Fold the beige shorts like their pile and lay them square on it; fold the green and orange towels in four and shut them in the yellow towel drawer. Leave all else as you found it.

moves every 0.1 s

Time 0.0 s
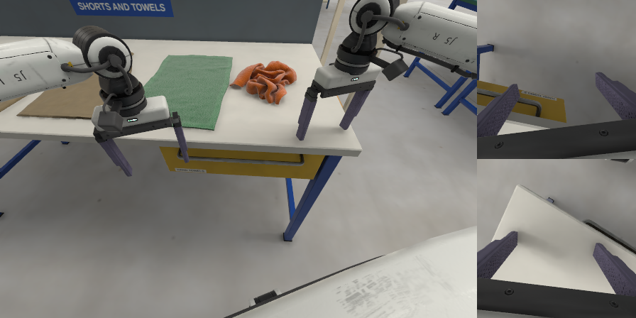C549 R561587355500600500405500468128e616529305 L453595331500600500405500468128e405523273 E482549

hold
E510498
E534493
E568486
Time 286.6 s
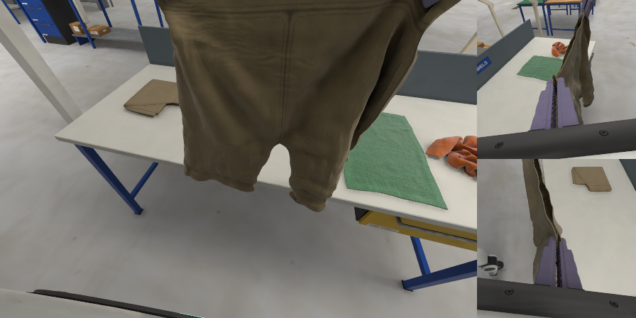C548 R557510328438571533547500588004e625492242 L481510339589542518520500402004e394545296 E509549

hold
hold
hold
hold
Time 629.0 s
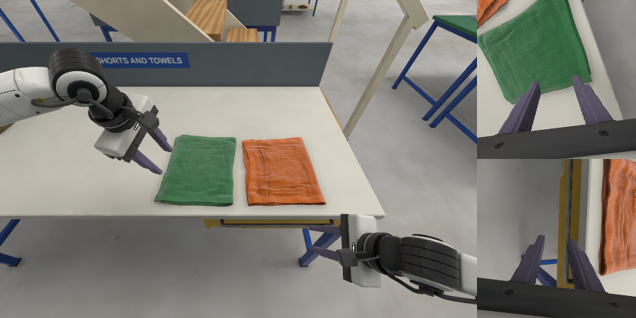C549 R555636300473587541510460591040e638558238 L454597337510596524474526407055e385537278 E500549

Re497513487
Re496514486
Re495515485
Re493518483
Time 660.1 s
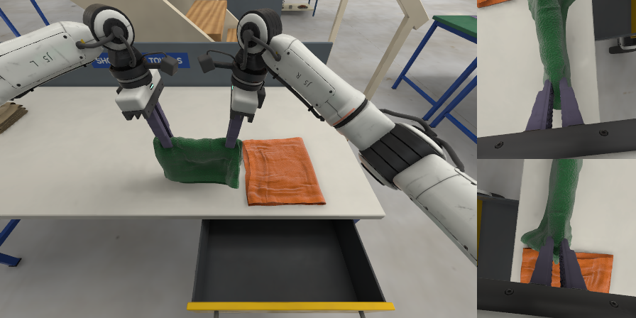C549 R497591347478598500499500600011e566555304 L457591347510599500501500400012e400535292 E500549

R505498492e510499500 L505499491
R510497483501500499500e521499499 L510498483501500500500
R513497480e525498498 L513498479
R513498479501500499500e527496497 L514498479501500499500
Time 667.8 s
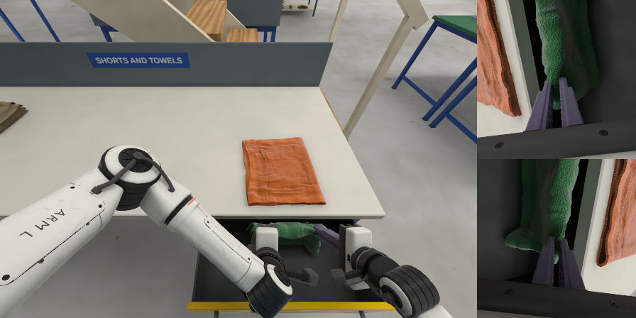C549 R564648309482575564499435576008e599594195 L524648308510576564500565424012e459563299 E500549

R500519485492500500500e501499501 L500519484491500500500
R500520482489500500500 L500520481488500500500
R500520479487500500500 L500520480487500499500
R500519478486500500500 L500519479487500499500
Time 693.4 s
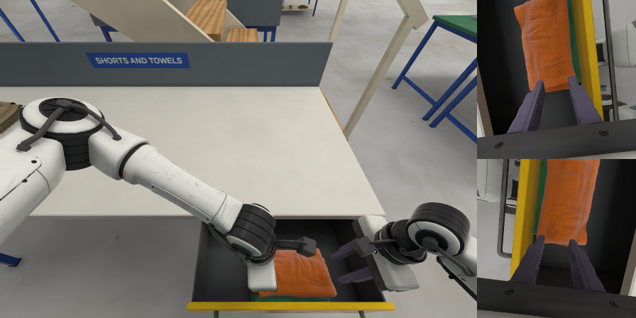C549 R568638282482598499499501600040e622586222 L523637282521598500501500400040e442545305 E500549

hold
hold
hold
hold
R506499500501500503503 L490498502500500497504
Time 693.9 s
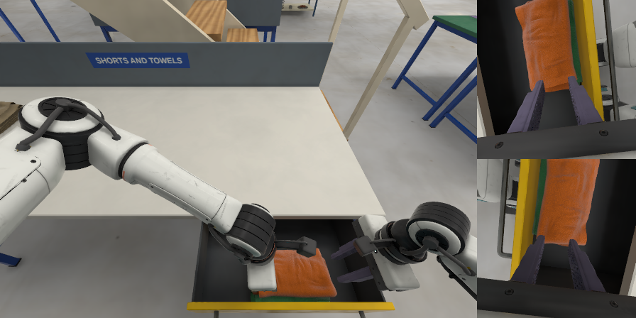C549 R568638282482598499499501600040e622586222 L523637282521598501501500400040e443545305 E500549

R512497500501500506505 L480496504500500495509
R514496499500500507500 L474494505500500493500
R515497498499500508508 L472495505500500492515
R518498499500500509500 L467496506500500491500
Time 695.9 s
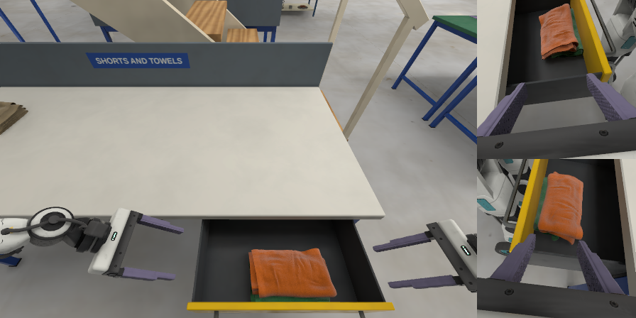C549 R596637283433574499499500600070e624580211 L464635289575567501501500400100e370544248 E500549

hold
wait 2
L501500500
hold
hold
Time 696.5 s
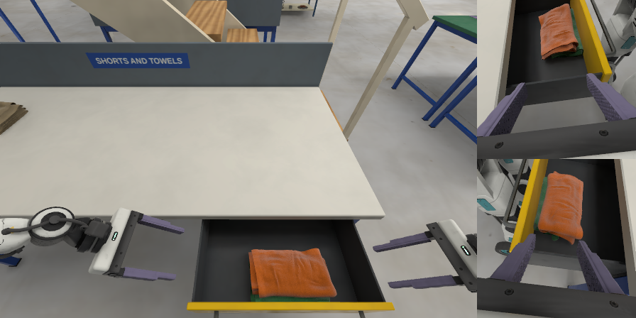C549 R596637283433574499499500600070e624580210 L465635289574567501501500400100e370544249 E500549

hold
R495499500500500498497 L510499498500500503493
R491498500500500495492 L520499495500500506484
R489497501500500494500 L525498494500500508500
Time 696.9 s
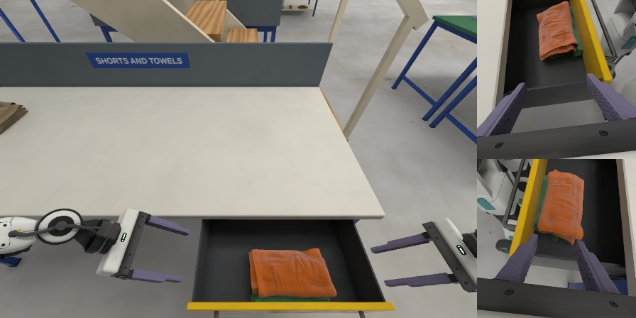C549 R593636283437577499499500600062e624579210 L470635288570571501501500400100e371544252 E500549

R487497501500500493494 L526498493500500508473
R486498500500500493500 L528499492499500509500e513506528
R485499500500500492494 L530500492499500510485
R484499499500500492500 L533501493500500511500
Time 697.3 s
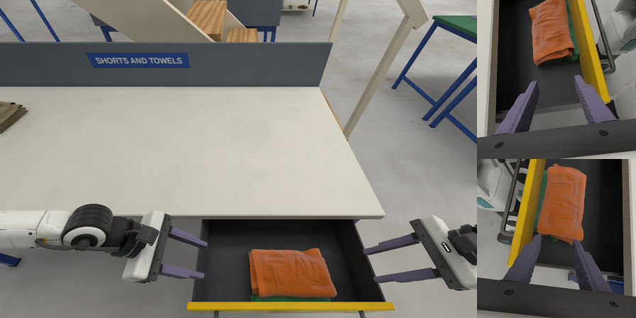C549 R587635283446584499499501600051e625578208 L483634285560580499500500400060e377546265 E500549

R482499499500500491493 L535501494501500511486
R481500498500500490500 L536501493500499512500
R480501497500500490488e500502505 L537501492500499513486
R479504496499500490500 L539503492500499513500
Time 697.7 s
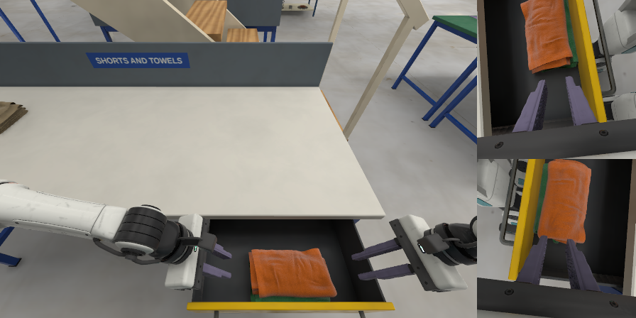C549 R578636282460591499499501600032e625578210 L499635281544590500500500400032e394554284 E500549

R478507494498500491487 L540508492499499513487e568515541
R478515493498499492500 L540516492497500512500e571514532
R478524492497499493490 L539524492497501512490e569516521
R480529493497500493500 L533529492497501511500e562517511
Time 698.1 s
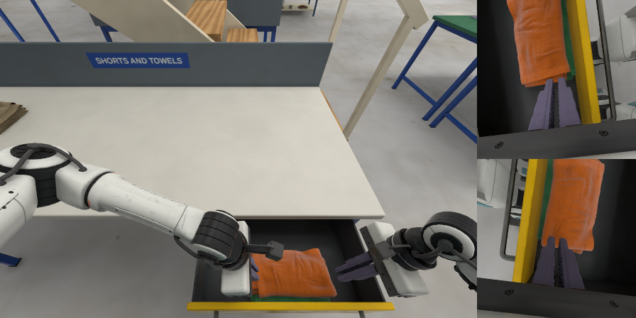C549 R569644278472596495499505600007e624582215 L516643278526596496500496400008e424561298 E500549

R484531494497500493500 L525531493497500510500
R488530495497500495500 L515530496497500508500
R492529496498500497500 L509528497498501505500
R495528497498500498500 L505528498499501503500
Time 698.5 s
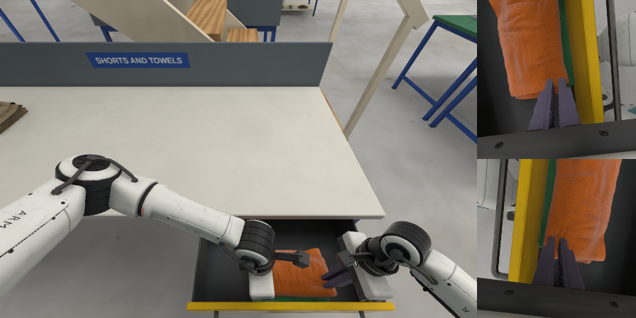C549 R564657276479597491499509600007e619588219 L522656276515599492500492400008e441567298 E500549

R496527498498500498503e488511501 L504527499499500502503
R498526500499500499503e488510500 L502526499498500502503
R498524499499500499503 L501524499499500502503
R499515499499499499497 L501515500500500501497
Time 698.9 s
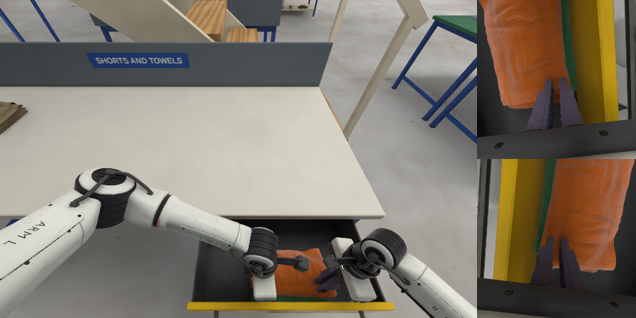C549 R563668276481597488499512599010e614593219 L523667276512599490501490401011e446573296 E500549

hold
R501500500501500500497
hold
R500499500
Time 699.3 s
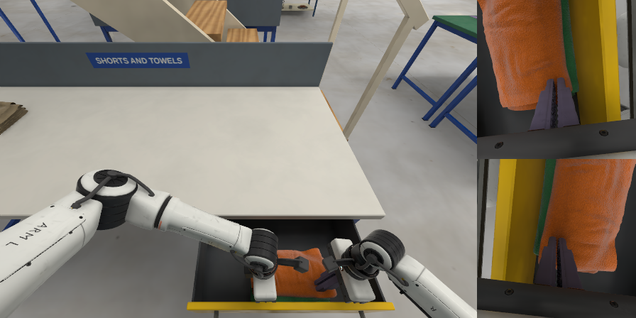C549 R563668276481598489499511599004e614593219 L524667276512599490500490401005e446574295 E500549

hold
hold
hold
R500503500 L500503500
R500508500 L500507500
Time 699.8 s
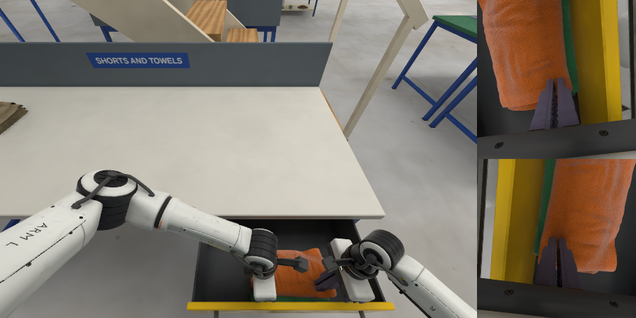C549 R563669276481598489499511599004e614593219 L523668276512599490500490401005e446574295 E500549

R499510500 L500510499
R499510500 L500511499500500500497
R500508500 L500509500
L500505501
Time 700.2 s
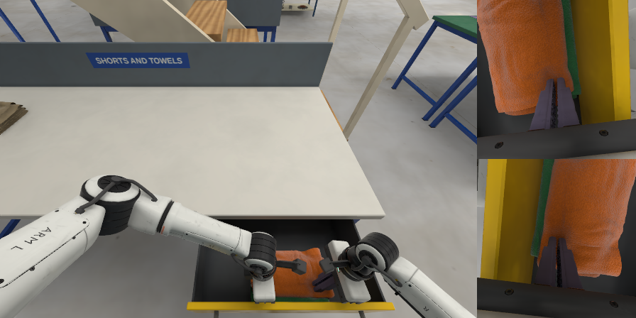C549 R563672276481598489499511599004e613594219 L524672276512599490500490401005e447576294 E500549

L500503500500500500509
hold
hold
hold
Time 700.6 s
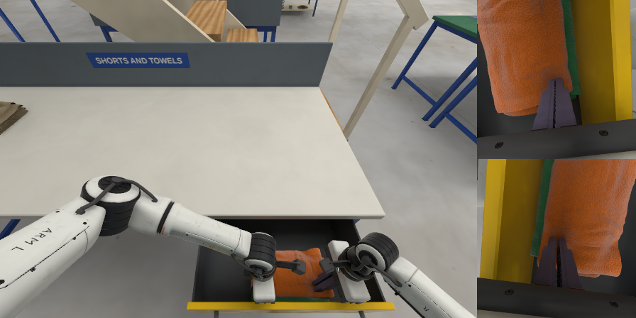C549 R563672276481598489499511599004e613594219 L524672276512599490500490401004e447576294 E500549

R500502499 L500501500
L500502500
hold
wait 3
L500502500
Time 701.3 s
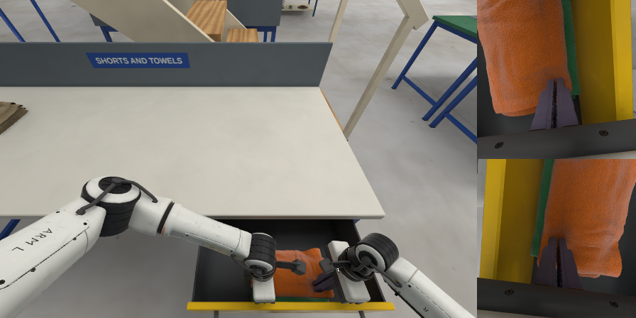C549 R563672276481598489499511599004e613594219 L524673276512599490500490401004e447576293 E500549

hold
R500502500 L500502500
hold
L500502500
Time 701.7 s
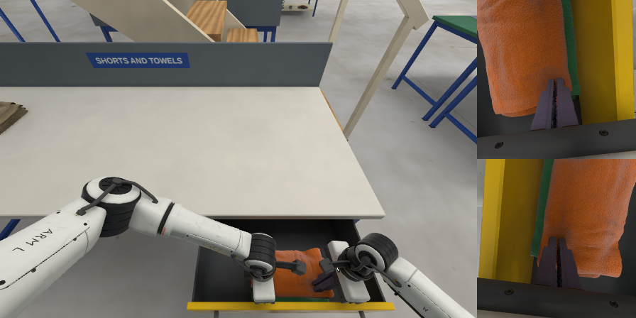C549 R563673276481598489499511599004e613594219 L524673276512599490500490401004e447577293 E500549

R500501499
R500502499 L500502500
R500502501 L500502502
R501502505 L499503506
R501502508501500500500 L499502509501499499500
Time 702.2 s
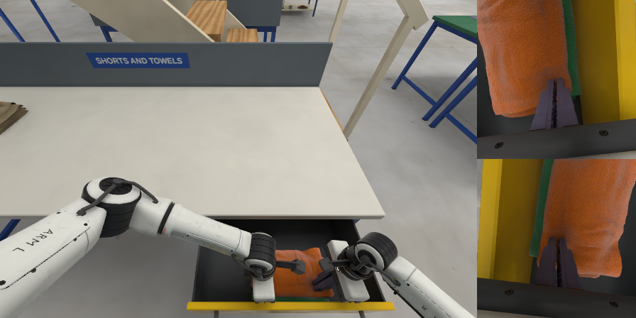C549 R563673277481598489499511599004e613594220 L524674277512599490500490401004e447577293 E500549

R501502510502501500500 L499502511502499499500
R501502511502501500500 L499503511503500500500
R501502511502500500500 L499503511
R501502510502500500500 L500502511502500501500
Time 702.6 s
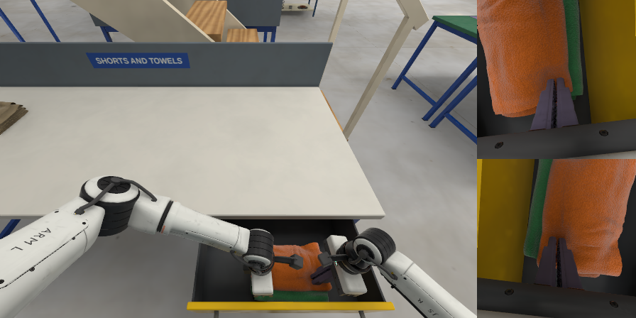C549 R563673281480598492499508600004e612595222 L523674281513599493501493400004e447576294 E500549

R501502510503500499500 L499502512502500500500
R501502511503500499500 L499503511503500500500
R500502511503500500500 L499503511
R501502511503500500500 L499503511503499501500
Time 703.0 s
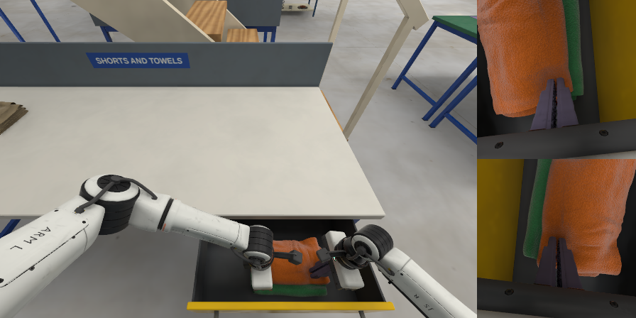C549 R563673286481598496499504600004e612595224 L524674285513599496500496400004e447576294 E500549

R501502510504500500500 L499502512505499501500
R501502508504500500500 L499502510505500500500
hold
R501502501501500499500
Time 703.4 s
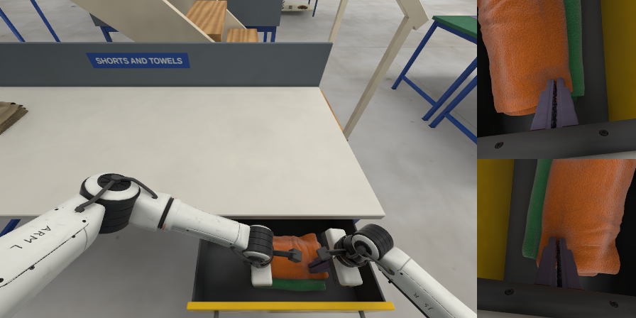C549 R563674289480598500499500600004e612595224 L524674288513599501501501400004e447575294 E500549

hold
hold
R501502502501500500500 L498502503501500501500
R502502506503500500500 L497502507503500502500
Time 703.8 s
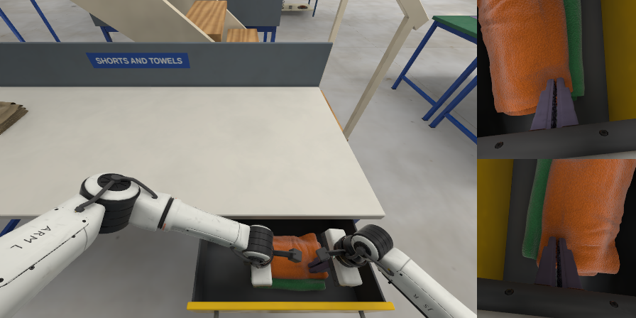C549 R563674289481598501499499600004e612595223 L523674289513599501500501400004e447575294 E500549

R502502508505500500500 L497502509505499502500
R502502509505500499500 L498502510505499501500
R502501509505501499500 L499501510505500500500
R501501509506501500500 L499501510506500500500
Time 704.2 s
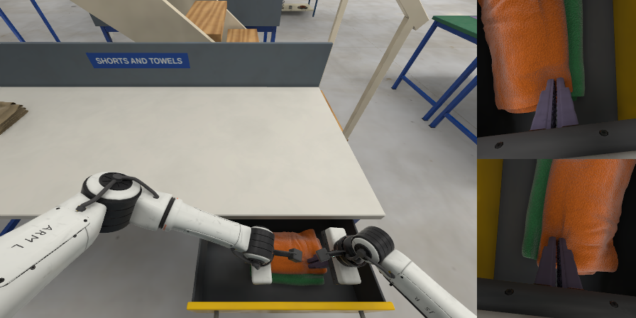C549 R563674293481598508499492600004e612595222 L523674292512599508501508400004e448575295 E500549

R502501509506500500500 L499502510506500501500
R502501509505500499500 L499502510505500501500
R501501510505500499500 L499501510505500501500
R501501510506500500500 L498501510506500500500
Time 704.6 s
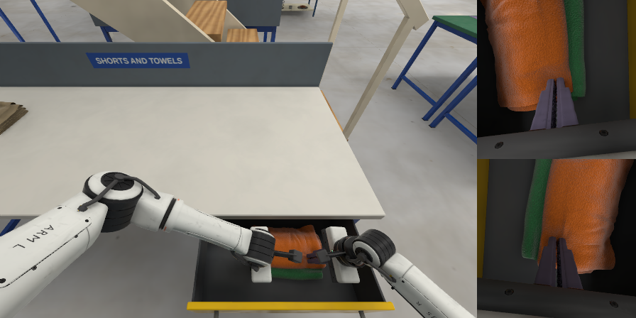C549 R563673296481597516499484599004e612595221 L523674296511598516501516401004e449574295 E500549

R501501509506500500500 L499501510506500500500
R501500509506500499500 L499501510506499501500
R501500509506500499500 L499501510506500501500
R501500509506500500500 L499501509506500500500
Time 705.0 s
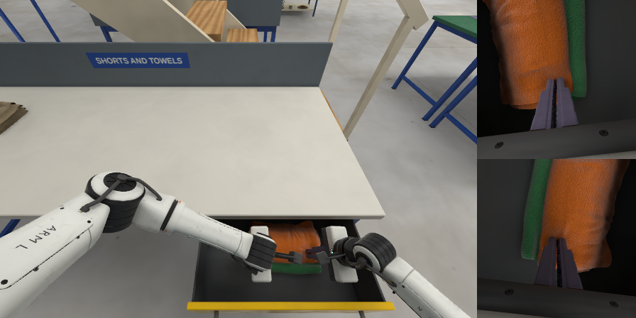C549 R563673300481595524499475597004e612595219 L523674300511596525501525403004e449575295 E500549

R501500509506500500500 L499501509506500500500
R502500509506500500500 L499501509506500500500
R502500509507501500500 L499500510507500500500
R501500509507501499500 L499500510507499500500
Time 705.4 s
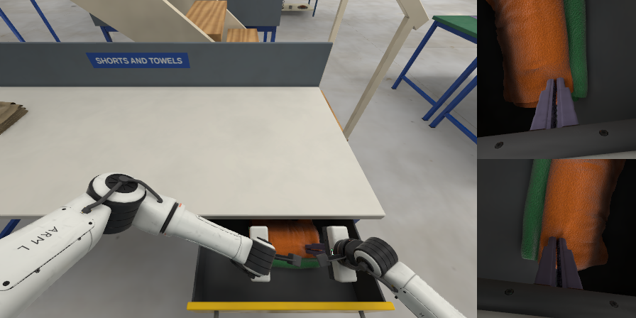C549 R563673304480592533500466594004e612594217 L523673304512593534501534406004e450575294 E500549

R500499509506500499500 L499500509506500501500
R500499509506500500500 L499500509506500501500
R501500509507500500500 L500500509506500500500
R501499508507500500500 L500500509506500500500
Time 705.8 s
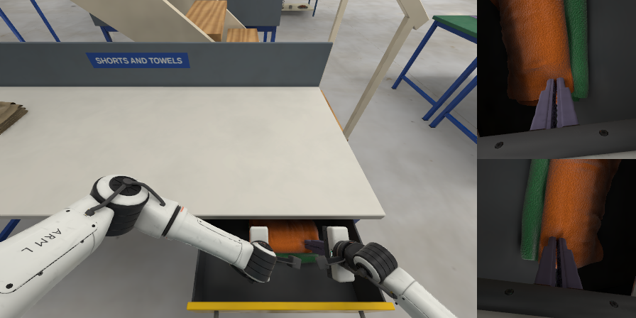C549 R563672308481589542500457590004e611595215 L523673308511590542501542409004e451576294 E500549

R500499508506500500500 L500499509507500500500
R500499509506500500500 L500499509507500500500
R500499507505500500500 L500499507505500500500
hold
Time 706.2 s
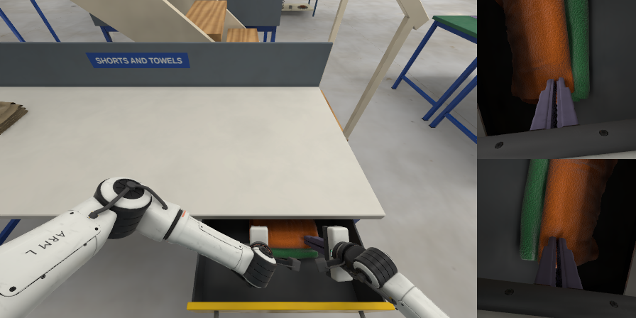C549 R563671311481585549499450586004e610595213 L523672311511586550500550414004e452577293 E500549

R500500501
L500501500
hold
R500498501 L500497500
R500492501499500500500 L501490499498500500500
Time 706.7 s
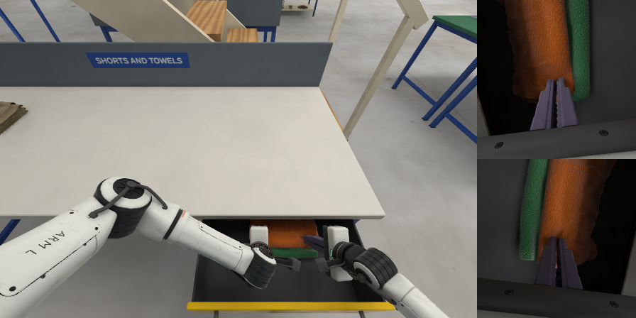C549 R563671311481585549500450586004e610595213 L523671311511586550500550414004e452577293 E500549

R499489498496500500526 L502486496496500499526
R499489492493500500500 L501487491493500499500
R500491487491500499540 L500491486491500500540
R500494485491500500540 L501494485491500500540
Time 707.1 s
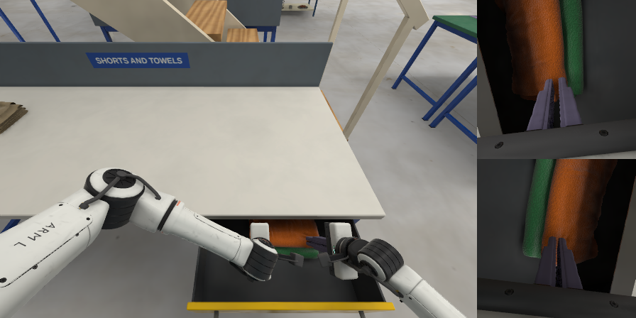C549 R563666307481590540499459591011e612594215 L523666307512591540501541409020e449573295 E500549

R500497486492500500540 L501497486492500500540
R500499489494500500540 L500500488494500500540
R499501493496500500532 L500501493496500500526
R500503497 L500502497
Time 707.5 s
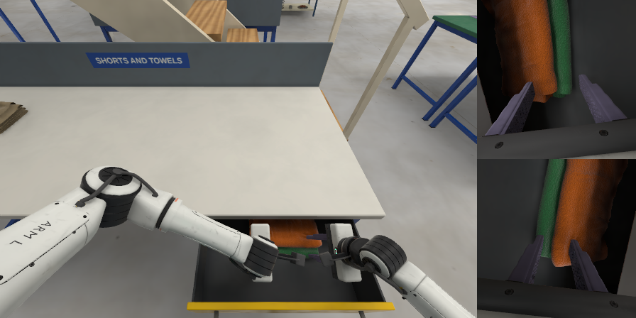C549 R563666303481592533500466594044e614593217 L523666303512594533501533406075e448572296 E500549

R500504500 L500504500
R500507500 L500507501
R500510500 L500510501
R500513499 L500513501
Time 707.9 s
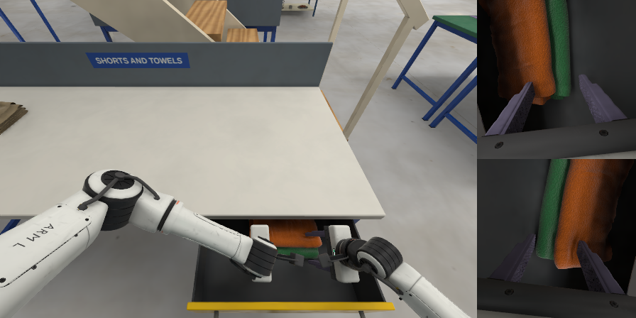C549 R563669303481592533499466594075e613593217 L523670303512594533501533406075e448574295 E500549

R500515499 L500515500
R500516499 L500516500
R500513500 L500513500
R500506500 L499507500
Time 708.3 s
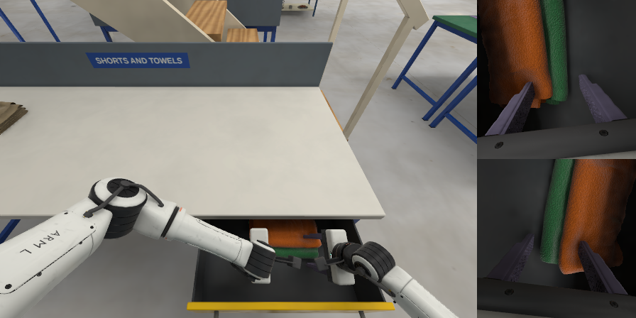C549 R563675303481592533500466594075e611595217 L523675303512594533501533406075e450577293 E500549

hold
R500501499
L500500500
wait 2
L500501500
R500503500 L500505501
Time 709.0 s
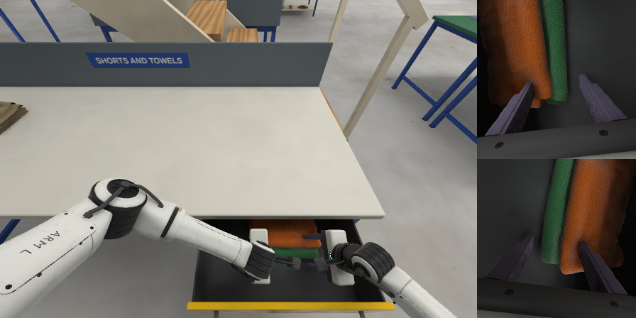C549 R563675303481592533499466594075e611595216 L523676303512594533501533406076e450577293 E500549

R500505500 L500508501
L500507501
L500504501
R500501500
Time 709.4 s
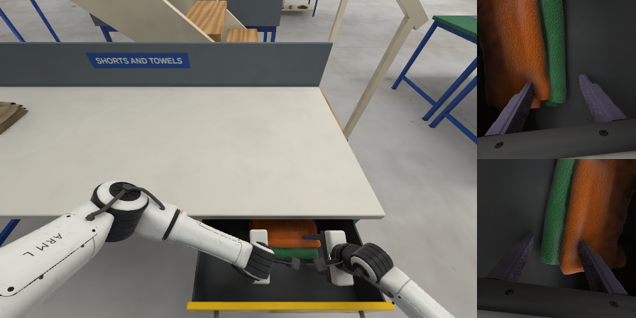C549 R563676303481592534499466594075e611595217 L523678303512593534501534406076e450578292 E500549

R500502500
L499503500
hold
R500502500
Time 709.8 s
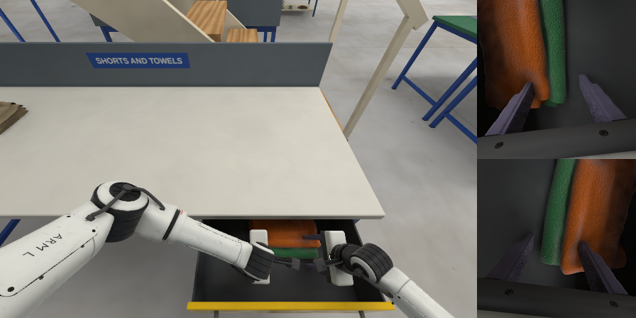C549 R563677303481592534499466594076e611595217 L523678304512593534501534406076e450578292 E500549

R500502500500500500496 L499503501500500501495
R500501501
R500501502501500500491 L499503503501500500491
R500501503502500500500 L499503504502500500500
